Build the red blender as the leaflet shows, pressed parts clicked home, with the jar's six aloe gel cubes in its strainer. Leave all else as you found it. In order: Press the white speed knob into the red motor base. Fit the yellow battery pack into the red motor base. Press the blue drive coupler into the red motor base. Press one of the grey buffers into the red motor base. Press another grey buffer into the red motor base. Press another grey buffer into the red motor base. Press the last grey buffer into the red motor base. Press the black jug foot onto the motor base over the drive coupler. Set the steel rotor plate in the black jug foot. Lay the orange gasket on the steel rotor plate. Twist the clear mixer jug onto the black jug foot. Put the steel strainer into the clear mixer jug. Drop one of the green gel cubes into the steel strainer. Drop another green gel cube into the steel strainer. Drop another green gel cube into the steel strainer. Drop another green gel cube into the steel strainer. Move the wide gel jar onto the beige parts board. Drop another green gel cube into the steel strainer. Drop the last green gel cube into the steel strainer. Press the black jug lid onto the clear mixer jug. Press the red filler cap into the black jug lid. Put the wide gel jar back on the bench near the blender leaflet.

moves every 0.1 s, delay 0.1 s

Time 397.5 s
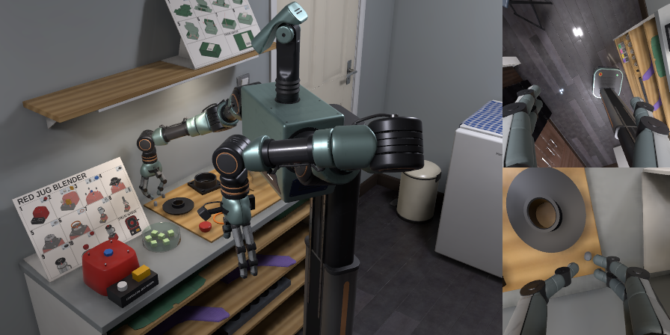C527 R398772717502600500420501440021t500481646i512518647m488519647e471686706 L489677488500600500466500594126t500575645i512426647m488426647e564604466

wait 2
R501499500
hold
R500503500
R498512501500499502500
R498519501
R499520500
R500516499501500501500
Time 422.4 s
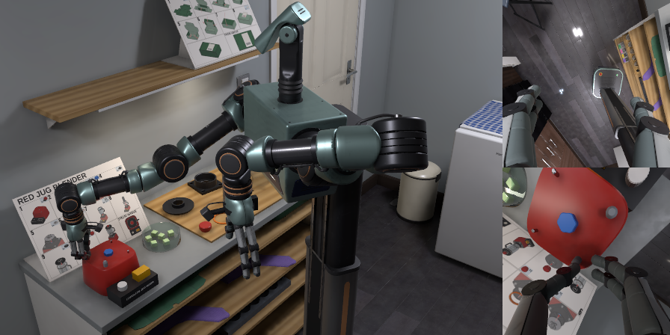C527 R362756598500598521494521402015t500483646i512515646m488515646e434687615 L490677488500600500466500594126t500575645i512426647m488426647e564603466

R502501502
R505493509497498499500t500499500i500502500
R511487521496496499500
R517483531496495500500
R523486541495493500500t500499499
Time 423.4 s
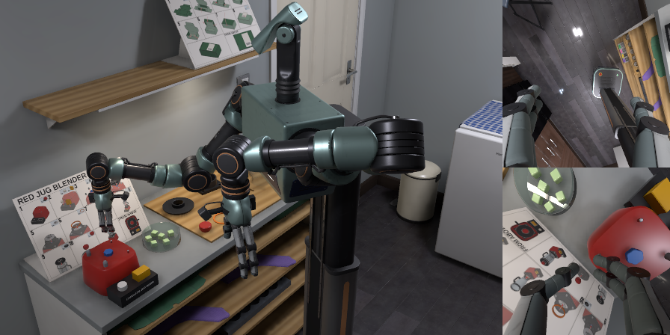C527 R377749629500600508514508401020t500481645i512518646m488518646e450711643 L489677488500600500466500594126t500575645i512426647m488426647e564604466

R526497550496491499500
R524496546496492499500
R519497535496493500500
R514498526497495500500
R508499513
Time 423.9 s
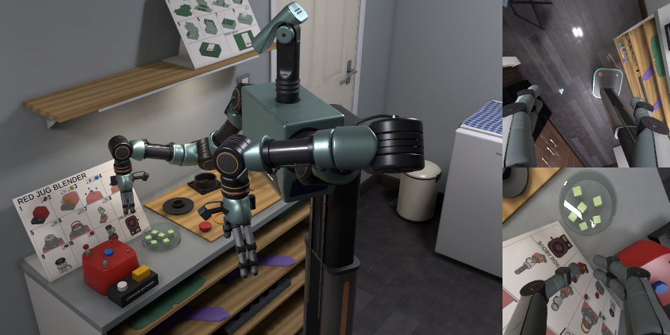C527 R389748651499600501529501404020t500481645i512518646m488518646e461708676 L489677488500600500466500594126t500575645i512426647m488426647e564604466

R503499504
hold
hold
hold
hold
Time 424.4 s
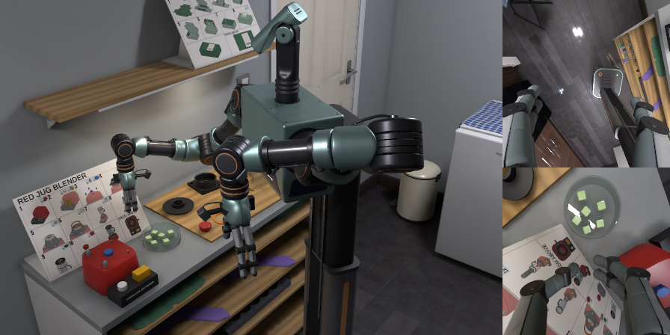C527 R390747653500600501530501405020t500481645i512518646m488518646e462706681 L489677488500600500466500594126t500575645i512426647m488426647e564604466

B500502498
B500509491
B500520480
B500532469
B500543458
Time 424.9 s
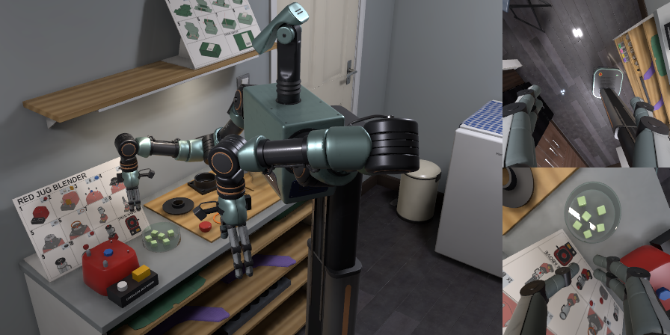C527 R395748655500600500525500403020t500481645i512518646m488518646e470706678 L485677486500600499471501596126t500575645i512426647m488426647e560604457

B500552448
R502497497500499500500 B501559441
B501564437
R500500501500500500500 B501567434
B501566434
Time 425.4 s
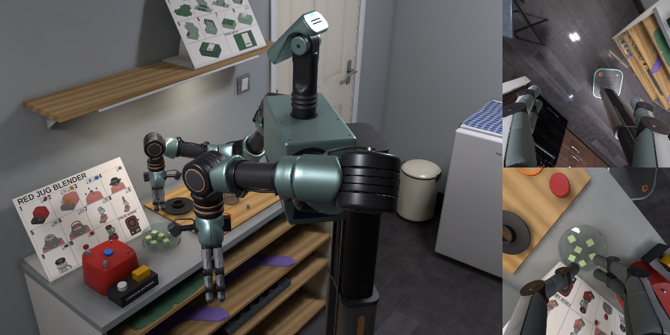C527 R422747652500600500504500400020t500481645i512518646m488518646e499706660 L473677466500600500492500600126t500575645i512426647m488426647e539604425

B502564436
B502559441
R500500501 B501553446
B500544455
B500536464
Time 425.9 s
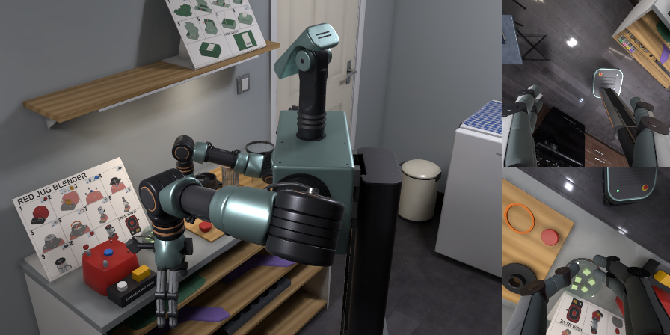C527 R443747646500600501484501401020t500481645i512518646m488518646e519706640 L457678453500600500512500599126t500575645i512426647m488426647e516604403

B500525475
B500512488
hold
hold
hold
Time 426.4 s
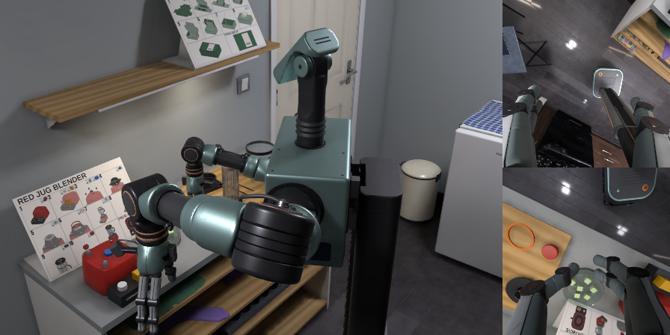C527 R450747643500600500478500402020t500481645i512518646m488518646e527706631 L452677450500600500518500598126t500575645i512426647m488426647e505603394

hold
hold
R502498499
R507502508500499500500
R514507519500497500500
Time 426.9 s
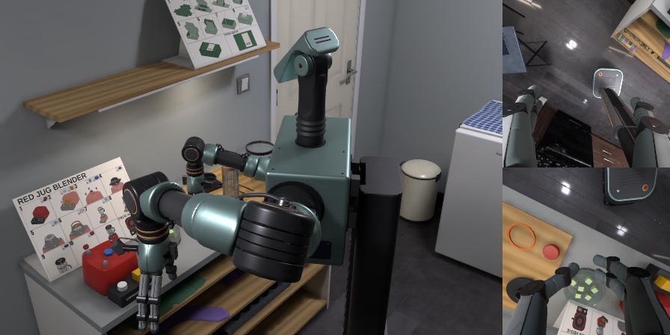C527 R451748645500600500479500402020t500481645i512518646m488518646e528705632 L452677450500600500518500598126t500575645i512426647m488426647e505604394

R522511532500495500500
R528514541500493500500
R531515545500493500500
R531515545500493501500
R530515544500493501500
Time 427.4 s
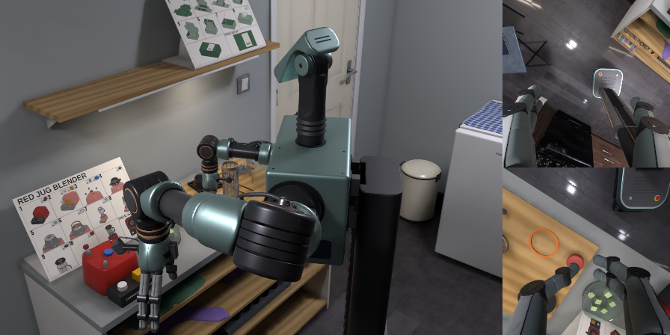C527 R464755666500600500490500401020t500481645i512518646m488518646e540693644 L452677451500600500518500598126t500575645i512426647m488426647e505604394

R531515545500493500500
R531515544500493500500
R531516544501493500500
R530515544501493500500
R531515544501492500500
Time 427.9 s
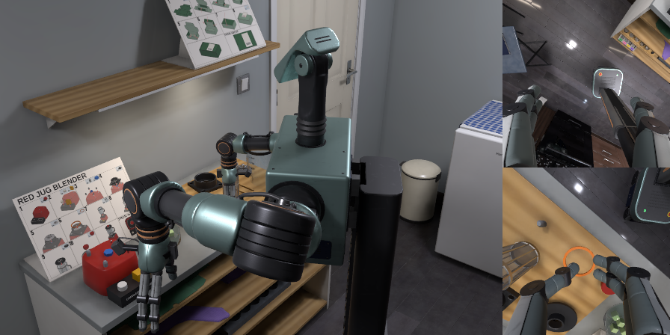C527 R478763687500600500502500400020t500481645i512518646m488518646e544686648 L452677451500600500518500598126t500575645i512426647m488426647e505604394

R528514541500493500500
R525513536501494500500
R519509528501495500500
R514506518501496500500
R507502508
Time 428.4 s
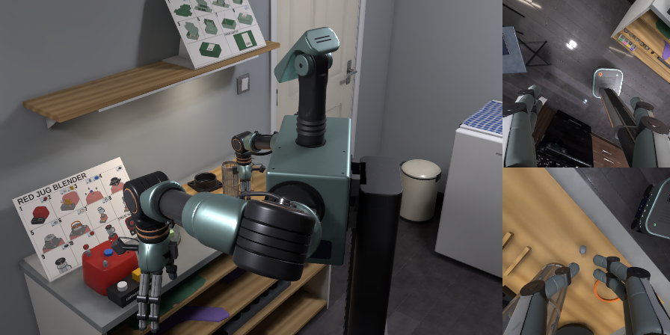C527 R491771708500600500513500401020t500481645i512518646m488518646e537687648 L452677451500600500518500598126t500575645i512426647m488426647e505604394

R503500502
hold
hold
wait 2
R500499498
hold
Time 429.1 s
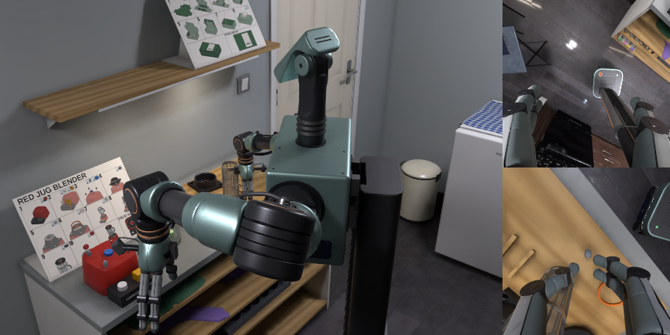C527 R491771708500600501514501401020t500481645i512518646m488518646e537687648 L452677451500600500518500598126t500575645i512426647m488426647e505604394

hold
hold
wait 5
R501505498499501500500
R501512497
R500517497
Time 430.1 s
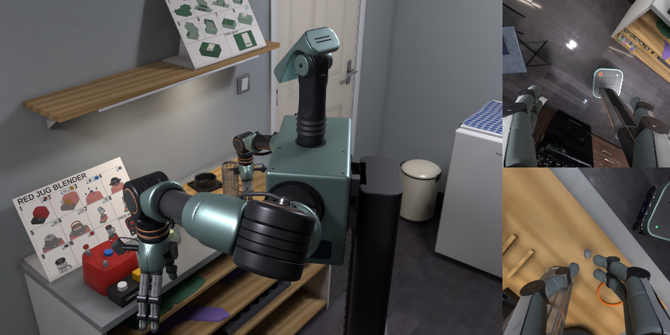C527 R491772708500600500513500401020t500481645i512518646m488518646e536687647 L452677451500600500518500598126t500575645i512426647m488426647e505604394

R501517499
R501515499
R501512499
R500506499
hold
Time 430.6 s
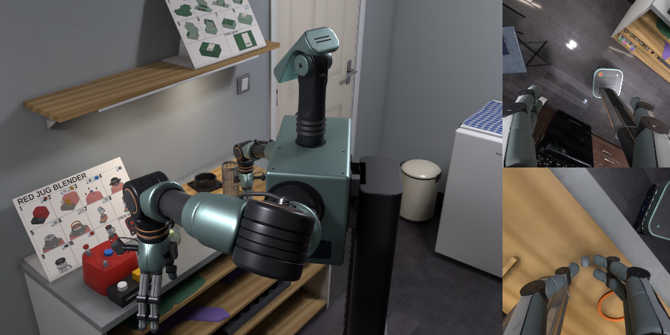C527 R491780708500600499513499401020t500481645i512518646m488518646e528691645 L452677451500600500518500598126t500575645i512426647m488426647e505604394

R501499499
R501499499500501500500
hold
hold
Rt500504500i500496500m500496500
Rm500495500
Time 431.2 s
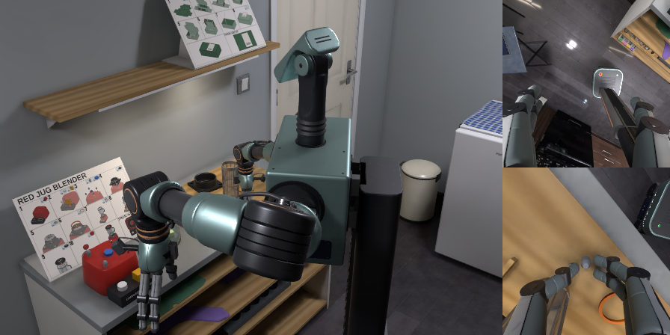C527 R491781708500600499512499401018t500482645i512517646m488517646e527691644 L452677451500600500518500598126t500575645i512426647m488426647e505604394

Rt500504500i500495500
Rt500504500i500495500m500495500
Rt500504500i500495500m500495500
Rt500504500i500495500m500495500
Rt500499500i500501500m500495500
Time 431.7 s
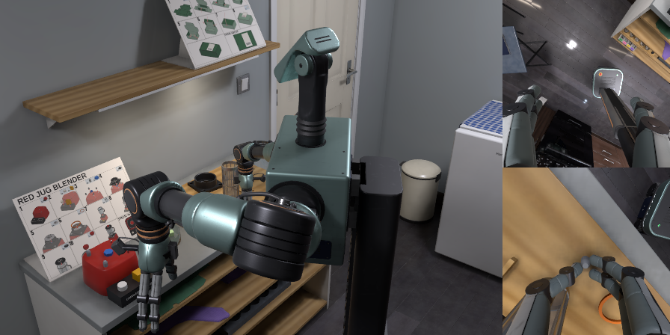C527 R491781708500600499512499401007t500487646i512512647m488510647e527691644 L452677451500600500518500598126t500575645i512426647m488426647e505604394

Rm500495500
Rt500502499i500497499m500499500
Rt500507498i500494498m500499499
R501497499
R498490495501500501500m500499499
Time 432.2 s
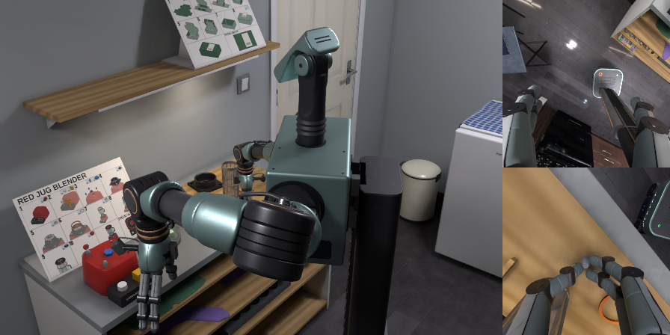C527 R491781708500600499512499401004t500488645i512512647m488506646e527691644 L452677451500600500518500598126t500575645i512426647m488426647e505604394

R493482490503500501500t500504498i500494498
R487480481504501502500t500503499
R481481474504502503500
R477482469505501504500
R474483468505500504500
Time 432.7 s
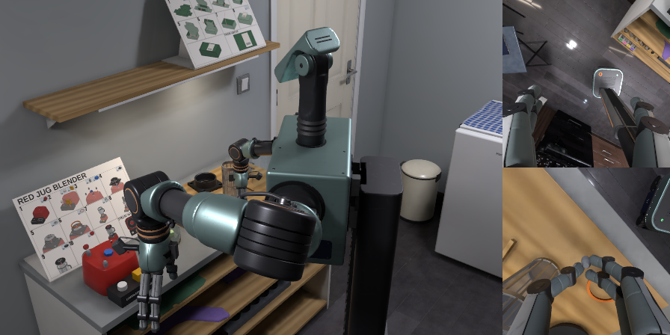C527 R483772697496600507510508401003t500488645i512512647m488506645e545688647 L452677451500600500518500598126t500575645i512426647m488426647e505604394

R474485468504500503500
R473486468503499503500
R473487468502498502500
R472489469501497501500
R472491470500496500500
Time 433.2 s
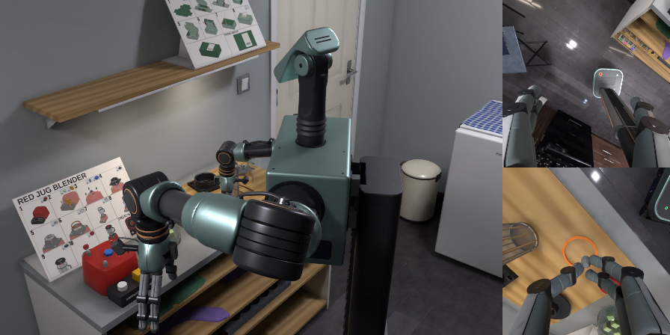C527 R470766682492599512512513402003t500488645i512512647m488506645e547689646 L452677451500600500518500598126t500575645i512426647m488426647e505604394

R471492470499495499500
R470493470499494499500
R470494471499494499500
R470494470499494498500
R471494469499494498500
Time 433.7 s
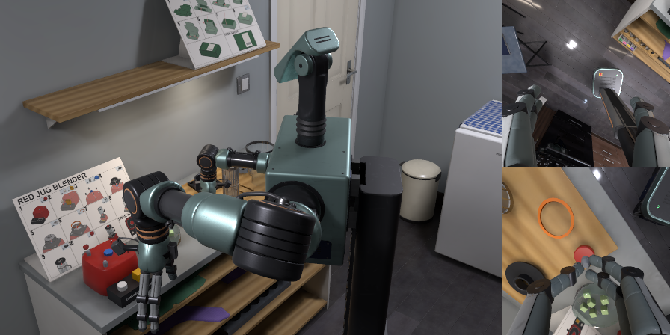C527 R452762665493599510523511403003t500488645i512512647m488506645e532703635 L452677451500600500518500598126t500575645i512426647m488426647e505604394

R471494469499494498500
R470494470499494499500
R470494470499494499500
R470494470499494499500
R471494470499494499500
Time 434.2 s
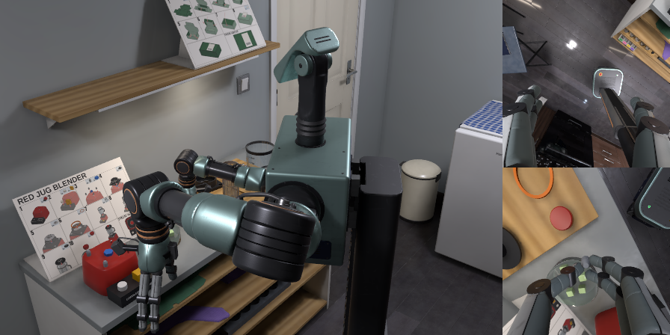C527 R438760650495600508533509406003t500488645i512512647m488506645e519709624 L452677451500600500518500598126t500575645i512426647m488426647e505604394

R471495471499494499500
R471495471499494498500
R471494470499494498500
R471494470498494499500
R471494471498494499500
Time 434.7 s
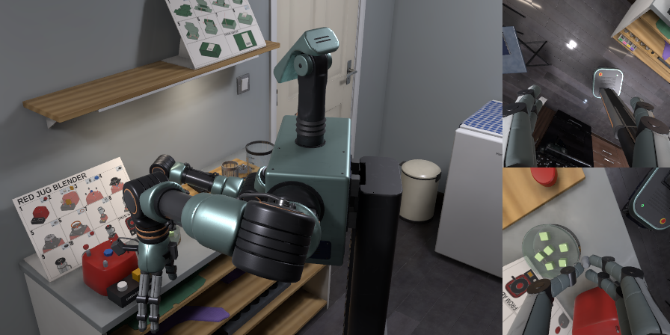C527 R420757632497600505544505410003t500488645i512512647m488506645e498710608 L452677451500600500518500598126t500575645i512426647m488426647e505604394

R471494471499494499500
R471494471499494499500
R470494470499494499500
R470494471498494500500
R471494471498494500500
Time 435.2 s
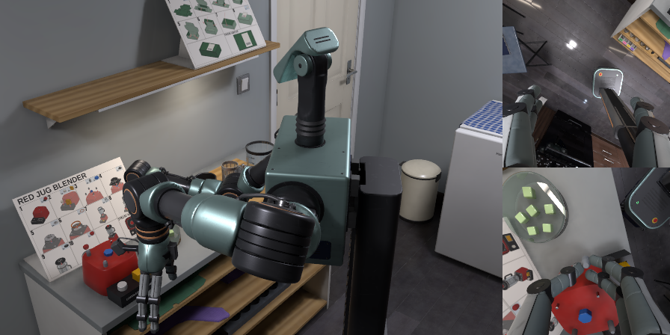C527 R406755618499600502553502415003t500488645i512512647m488506645e485704598 L452677451500600500518500598126t500575645i512426647m488426647e505604394

R472494472499495499500
R478495477499496499500
R484496483499496500500
R493498492
hold
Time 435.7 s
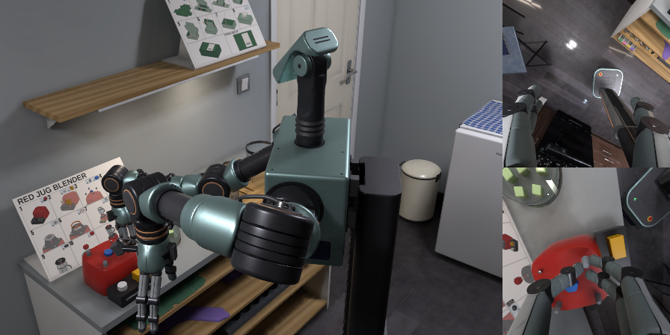C527 R393753605501600500560500420003t500488645i512512647m488506645e472691591 L452677451500600500518500598126t500575645i512426647m488426647e505604393

hold
hold
hold
hold
R501499501
R502499502
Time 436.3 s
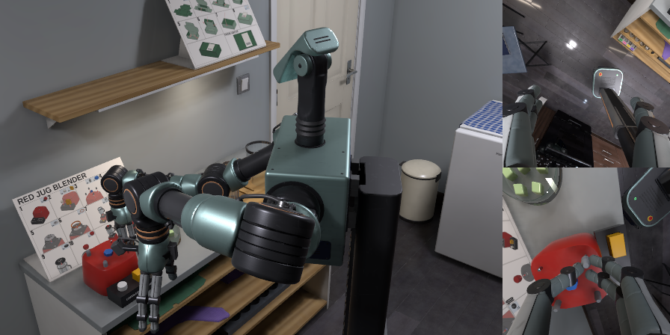C527 R394753605500600500560500420003t500488645i512512647m488506645e472691591 L452677451500600500518500598126t500575645i512426647m488426647e505604393

hold
hold
hold
hold
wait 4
R500504499
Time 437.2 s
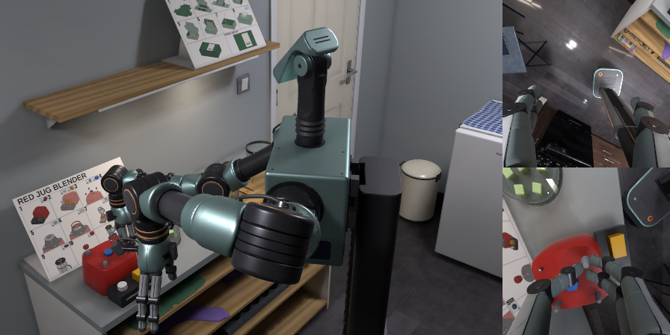C527 R394753606500600500560500420003t500488645i512512647m488506645e472691591 L452677451500600500518500598126t500575645i512426647m488426647e505604393

R499509498
R500512498499500500500
R501511499
R501506500
hold
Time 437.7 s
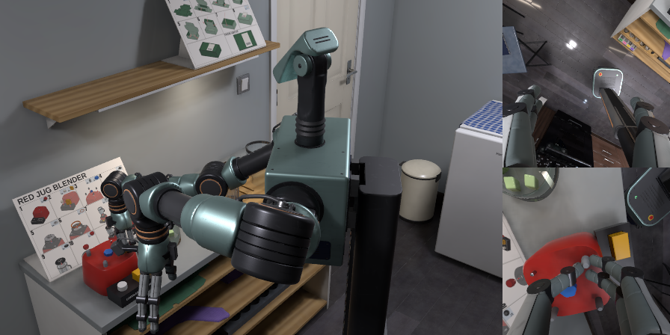C527 R393758605501600499560499420003t500488645i512512647m488506645e471689591 L452677451500600500518500598126t500575645i512426647m488426647e505604393

R502499501
hold
Rt500503499i500496499
R501499500t500501500i500499500
Rt500499500i500501500m500501500
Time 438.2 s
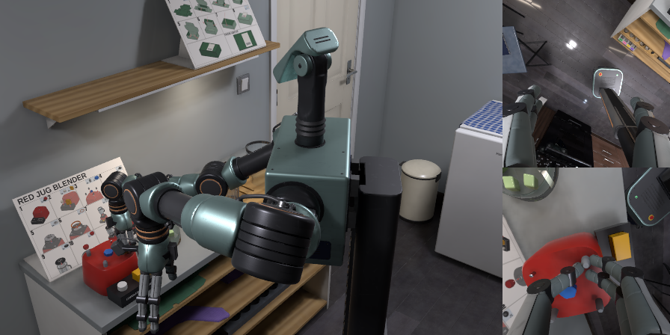C527 R393758605500600499560499420004t500488645i512512647m488506645e471689591 L452677451500600500518500598126t500575645i512426647m488426647e505604393

Rt500498500i500502500m500503500
Rt500496499i500503499m500504500
Rm500504500
Rt500498500m500505501
Ri500501500m500505501
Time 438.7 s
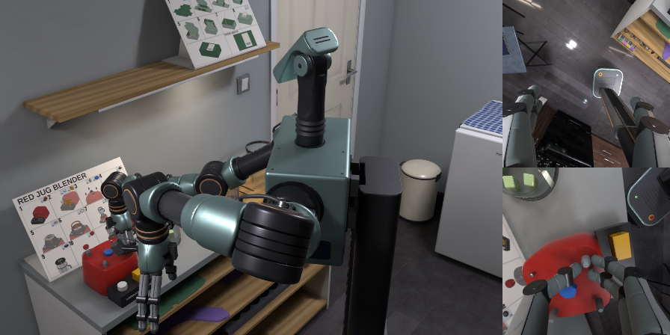C527 R393758605500600499560499420012t500484645i512516646m488510646e471689591 L452677451500600500518500598126t500575645i512426647m488426647e505604393

R502498500501500501500i500499500m500504501
R502496500504500503500i500499500m500503500
R503493499507500505500m500502500
R506491497510500507500
R509490495511500508500
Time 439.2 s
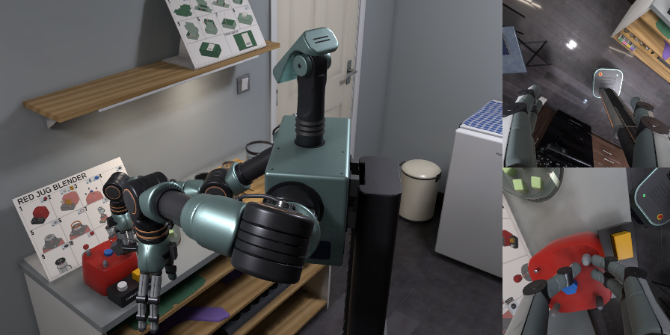C527 R393757604495600507560508420014t500484645i512515646m488514646e474694589 L452677451500600500518500598126t500575645i512426647m488426647e505604393

R512493493507500505500
R513498494503500502500
R508504496
R504508499
R501509501
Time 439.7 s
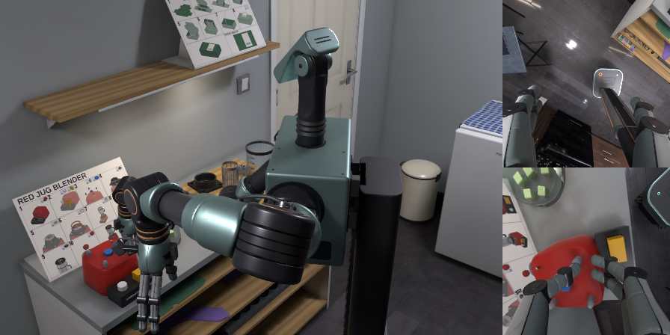C527 R397755602488598516559520422013t500484645i512515646m488515646e483705582 L452677450500600500518500598126t500575645i512426647m488426647e505604394

R502513501
R502516500
R502518500
R502517500t500498502
Rt500497503
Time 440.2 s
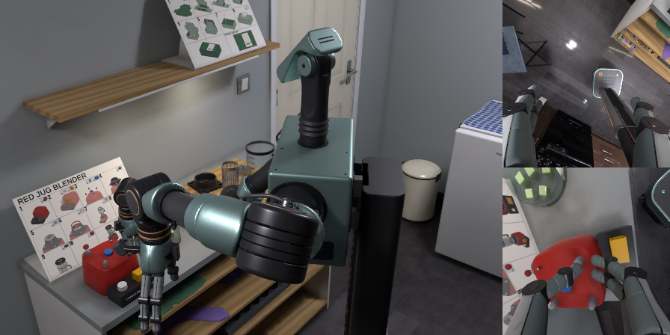C527 R397756602486598517558522422012t500486643i512515646m488515646e483705582 L453677450500600500518500598126t500575645i512426647m488426647e505604394

hold
Rt500496504
hold
Rt500495504
R502516500t500491504i500503500m500503500
R502507500
R504496502497501497500t500490503
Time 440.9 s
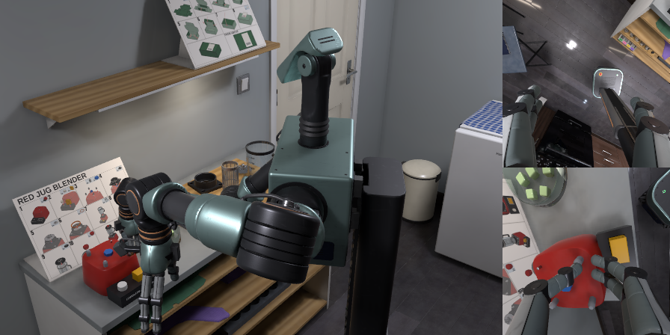C527 R397756602486598517558522422014t500485645i512516646m488516646e483705582 L453677450500600500518500598126t500575645i512426647m488426647e505604394

R511488514495510499500t500491502
R520481526494520501500t500497500
R530483533494526501500t500503498
R535489536494530501500t500505498
R534494537494531501500
